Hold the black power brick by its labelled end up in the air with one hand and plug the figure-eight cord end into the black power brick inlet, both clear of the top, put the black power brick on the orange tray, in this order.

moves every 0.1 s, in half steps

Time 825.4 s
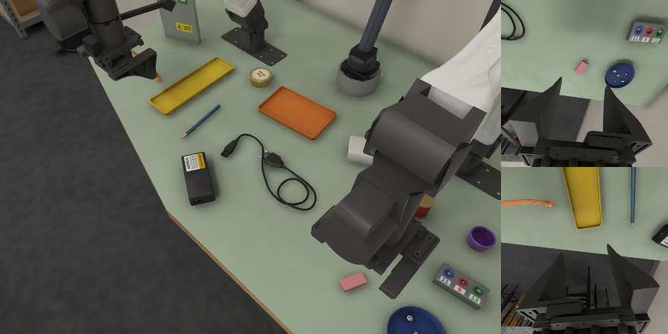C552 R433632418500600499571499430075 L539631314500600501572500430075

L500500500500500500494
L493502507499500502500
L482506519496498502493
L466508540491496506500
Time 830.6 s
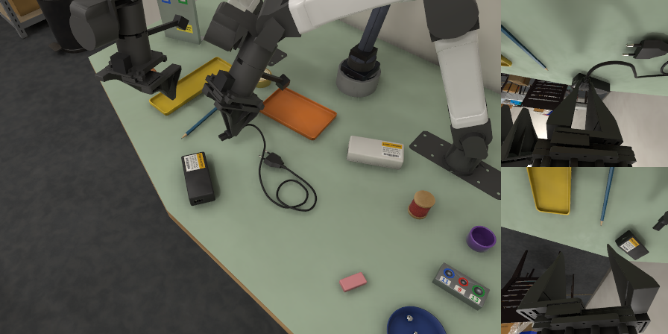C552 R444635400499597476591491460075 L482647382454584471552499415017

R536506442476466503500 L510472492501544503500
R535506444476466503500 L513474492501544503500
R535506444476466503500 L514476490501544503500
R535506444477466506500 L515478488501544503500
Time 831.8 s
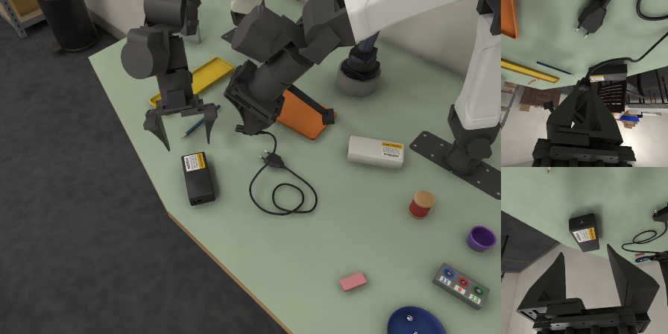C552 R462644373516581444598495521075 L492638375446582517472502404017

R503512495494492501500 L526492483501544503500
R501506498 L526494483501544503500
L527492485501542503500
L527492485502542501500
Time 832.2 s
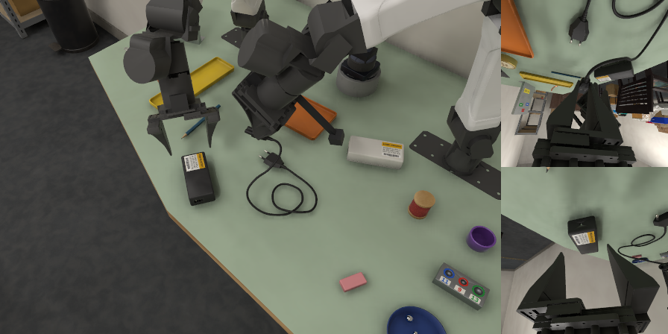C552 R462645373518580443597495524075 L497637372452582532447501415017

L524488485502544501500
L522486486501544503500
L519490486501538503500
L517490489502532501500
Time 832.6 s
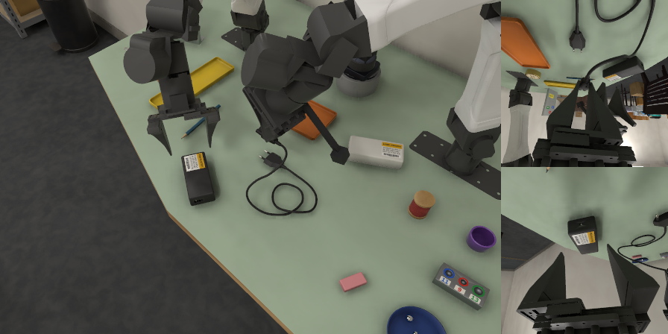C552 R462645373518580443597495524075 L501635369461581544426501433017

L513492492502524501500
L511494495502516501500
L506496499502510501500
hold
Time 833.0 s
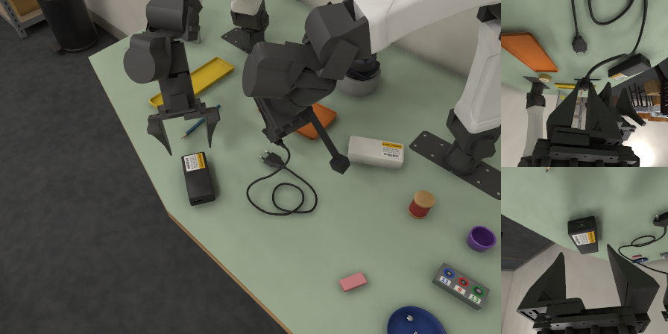C552 R462645373518580443597495524075 L503634368466581548419501441017

hold
hold
R502514497
R503532495
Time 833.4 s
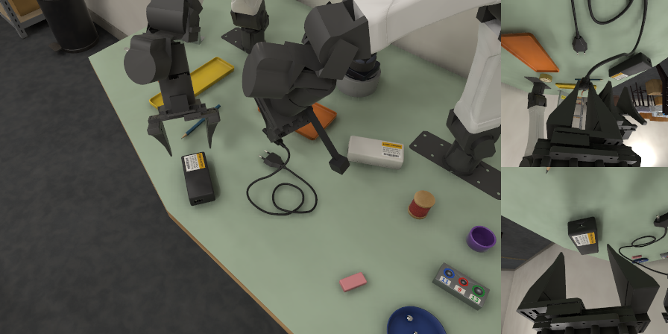C552 R462647373518580443597496524075 L504634368466581549418501442017

R502548497498498499500
R502556497497498498500
R502550497
R502536497
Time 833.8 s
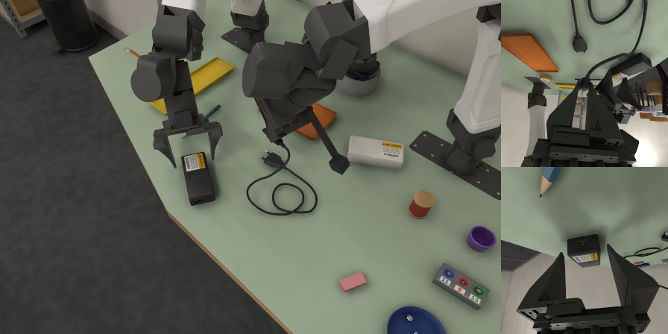C552 R463656372519579442597495524075 L503634368466581549418501442017

R501520498
hold
hold
hold
R501502496
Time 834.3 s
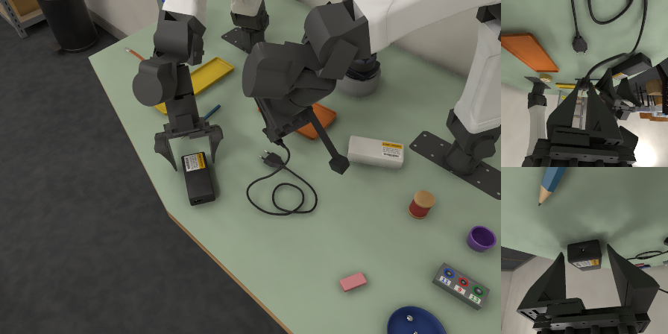C552 R463657372519579442597495524075 L503634368466581549418501442017

R502504494498500499460
R500502493498500499460
R501500496498500499460
R499500497500500500460
R499500497500500500490
R499500497500500500490
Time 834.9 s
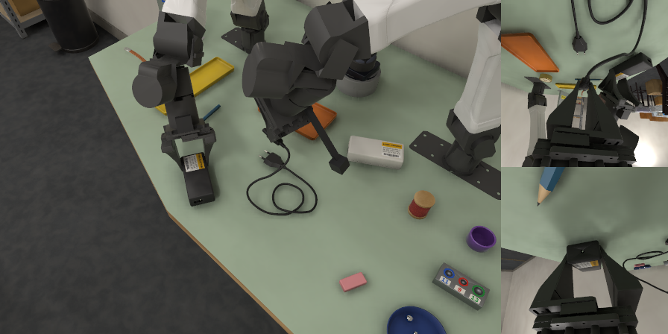C552 R463658372519579442597495524050 L503634368466581549418501442017

R501498498498500499490
R502484501498498499500
R504466505500496500500
R510436514498488499500
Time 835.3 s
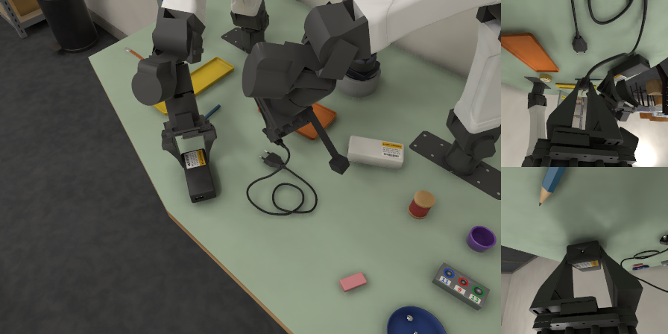C552 R463655373520580444597494525050 L503634368466581549418501442017

R517416526494482501500
R532416550493476500500
R541432575493472500500
R553450590496470499500
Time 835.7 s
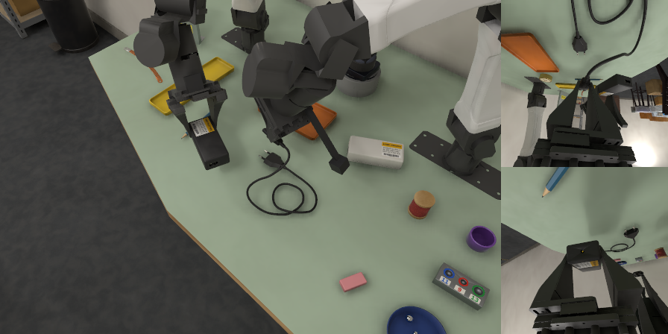C552 R469642385528580446592495540050 L503634368466581549418501442017

R558464594496472499500
R553474586496474499500
R549478574494478498500
R539480553494482498500
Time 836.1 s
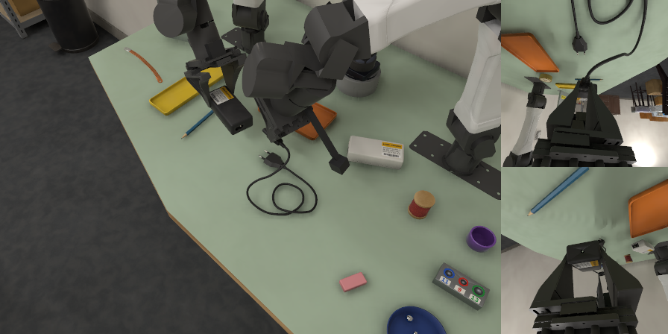C552 R478638401535580451585495552050 L503634368466581549418501442017

R530482534494488498500
R517486514494492498500
hold
hold
hold
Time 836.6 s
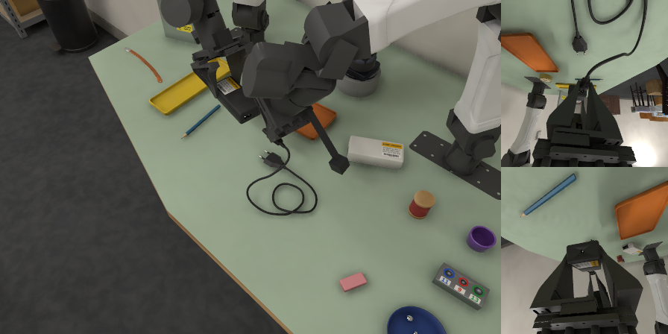C552 R480636405537579451583495555050 L503634368466581549418501442017

L490506508501502498500
L482512517
L476514525501502496500
L473514530501502496500
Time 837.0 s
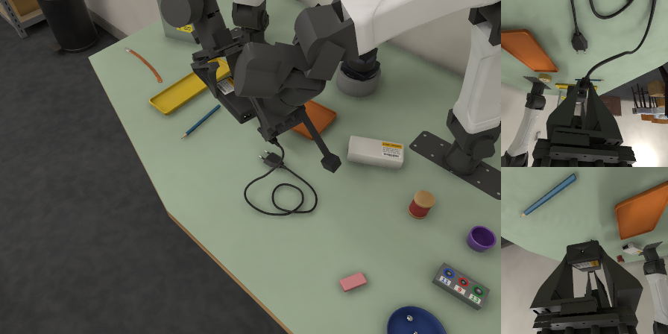C552 R480636405537579451583495555050 L500636372469581550418503443017

L475510527501502496500
L481506521501502496500
L488502514
hold
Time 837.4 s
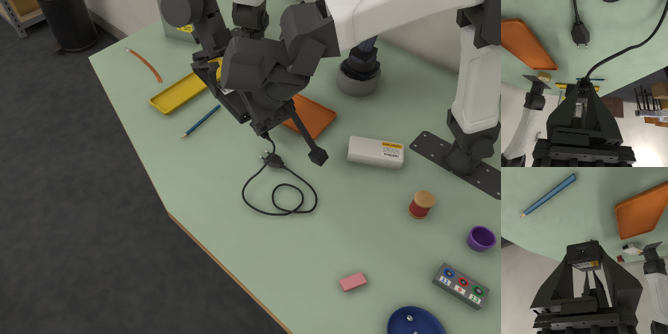C552 R480636405537579451583495555050 L497637375471581550417505445017

hold
hold
L498502503
L494502508
L489500512
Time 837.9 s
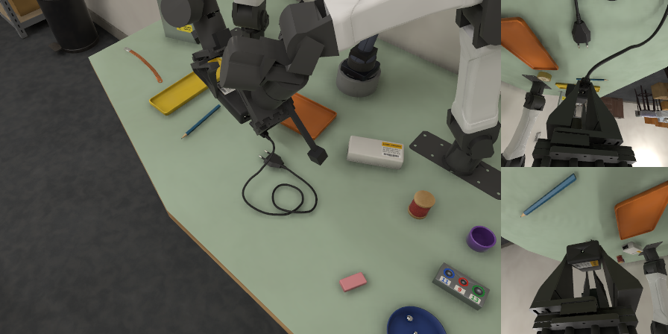C552 R480636405537579451583495555050 L497637376471581551417505445017

L487500513
R507494493 L487500513
R509494489494496498500 L487500513501500503500
R510490485492496497500 L487498513502500504500
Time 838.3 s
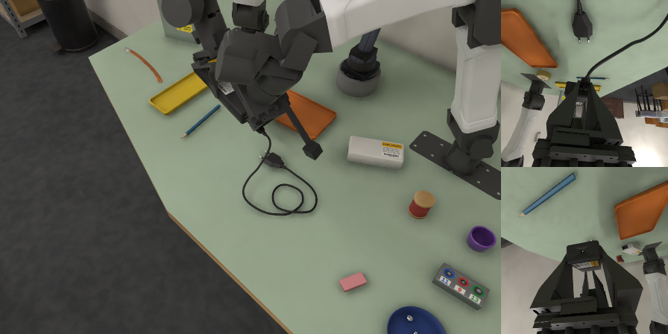C552 R481636405537579452583495556050 L495637379471581551417505445017

R512488479488496497500 L483494515503502507500
R516480472483494493500 L476490522508504510500
R520474463477490492500 L467484531512506515500
R526464450471486490500 L454478544517508521500
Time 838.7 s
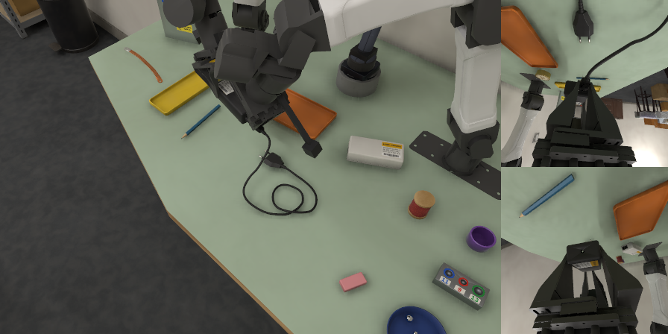C552 R481636405537579452583495556050 L495637380472582550417506444017

R530458441465484488500 L443472553520512528500
R532456437462484489500 L441470552522512529500
R532456435460482488500 L442468550
hold
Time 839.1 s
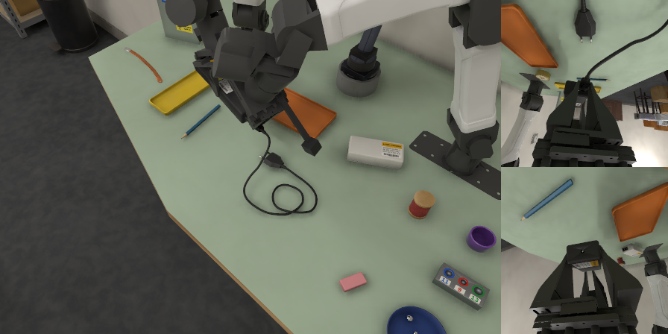C552 R482636406536580453583495555050 L495637381473582550417507444017

hold
R522464442466486489500 L457474532517510526500
R514472454474488492500 L471480519511508519500
R511478462478490493500 L481484511509506516500
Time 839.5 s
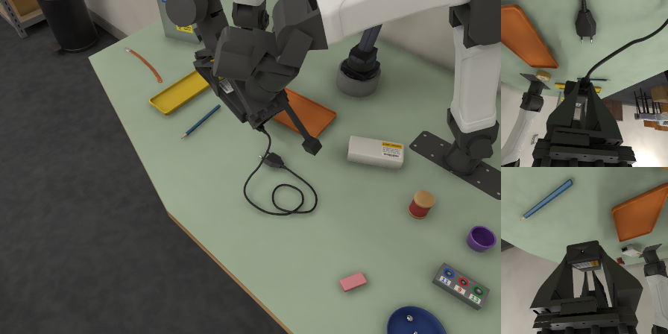C552 R482636406536581453583495555050 L495637381473582550417506444017

R509482468483492493500 L487488506507504512500
R508484470483494493500 L487488508
L488488511
L487492513
